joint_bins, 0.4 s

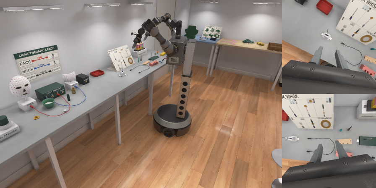R joints 142 31 -113 117 -71 14 -6, 528 -218 383, 46 1 -89, 0 -100 -1, 42. L joints 144 29 -115 117 -69 14 -4, 528 211 381, 47 1 -88, 1 -100 -1, 42. Torso joints 743. Base. Camera -214 2130 909, 28 -82 -49, -95 -32 1

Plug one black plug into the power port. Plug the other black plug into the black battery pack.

127 127 128 127 128 128 128 97 128 129 128 128 128 128 127 97 128 136 128 123
